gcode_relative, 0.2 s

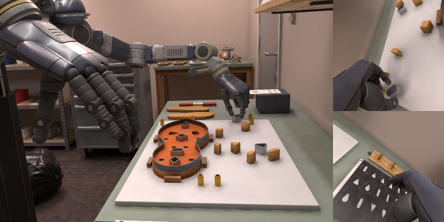R 418 -442 215, 0 0 -100, 100 0 0, 96, tips 15 -12 123, 21 106 124, 4 106 125, -13 107 122, -28 104 102. L 602 300 42, 13 14 -98, -73 68 0, 17, tips 15 -25 125, 15 -69 125, 7 -44 74, -10 -40 66, -22 -39 60. Base. Camera 593 -780 331, -20 95 -24, 98 20 -6

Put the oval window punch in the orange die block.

T2 G91 G1 X0.1 Y0.3 Z-3.8 A0.0 B0.0 C0.0 S10.0
T2 M100 (thumb) 0.1 -2.4 0.0
T2 M100 (index) 0.0 1.8 0.0
